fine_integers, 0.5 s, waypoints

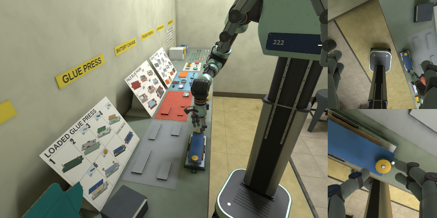R 255 -320 81, -1 0 -100, -56 -83 0, 41, tips 0 -30 146, 12 29 147, -12 29 146. L 622 -15 590, 0 0 -100, 0 -100 0, 126, tips 0 75 145, 12 -74 147, -12 -74 147. Base. Camera 953 44 663, -65 -56 -51, -63 78 -5
25526,-31971,8098,30034,-9200,-194,4135,0,-2971,14561,1151,2854,14672,-1152,2895,14639,62214,-1456,59034,-31394,5,13,12610,0,7515,14544,1152,-7410,14652,-1151,-7410,14652,0,0,0

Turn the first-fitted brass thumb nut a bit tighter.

31189,-29448,10267,31354,2318,-118,4109,0,-3012,14557,1152,2890,14668,-1151,2859,14632,62244,-1453,59014,-31391,6,24,12610,0,7516,14543,1151,-7410,14652,-1152,-7410,14652,-23,5,0
